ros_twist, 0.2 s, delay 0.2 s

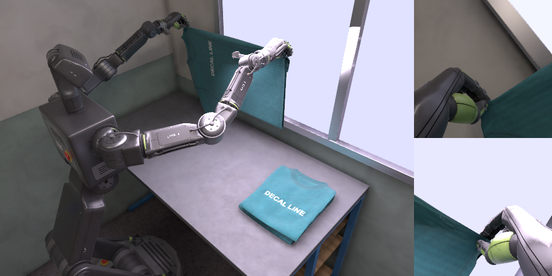R 797 -306 539, 79 0 -62, 62 0 79, 0, tips 15 45 121, 16 60 125, 4 57 125, -12 52 122, -28 53 109. L 796 314 543, 79 0 -62, -62 0 -79, 0, tips 14 -51 120, 20 -56 126, 4 -54 125, -12 -50 122, -27 -51 109. Base. Camera -240 -1030 1061, 51 62 -60, 73 -68 -7

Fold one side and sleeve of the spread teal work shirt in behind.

right_twist: {linear: {x: -0.035, y: 0.000, z: -0.032}, angular: {x: 0.00, y: 0.00, z: 0.00}}
right_gripper: {position: 0.000}
right_thumb: {thumb_x: 0.000, thumb_y: 0.000, thumb_z: 0.000}
right_index: {index_x: 0.000, index_y: 0.000, index_z: 0.000}
right_middle: {middle_x: 0.000, middle_y: 0.000, middle_z: 0.000}
right_ring: {ring_x: 0.000, ring_y: 0.000, ring_z: 0.000}
right_little: {little_x: 0.000, little_y: 0.000, little_z: 0.000}
left_twist: {linear: {x: -0.036, y: 0.002, z: -0.032}, angular: {x: 0.00, y: 0.00, z: 0.00}}
left_gripper: {position: 0.000}
left_thumb: {thumb_x: 0.000, thumb_y: 0.000, thumb_z: 0.000}
left_index: {index_x: 0.000, index_y: 0.000, index_z: 0.000}
left_middle: {middle_x: 0.000, middle_y: 0.000, middle_z: 0.000}
left_ring: {ring_x: 0.000, ring_y: 0.000, ring_z: 0.000}
left_little: {little_x: 0.000, little_y: 0.000, little_z: 0.000}
cmd_vel: {linear: {x: 0.000, y: 0.000}, angular: {z: 0.00}}
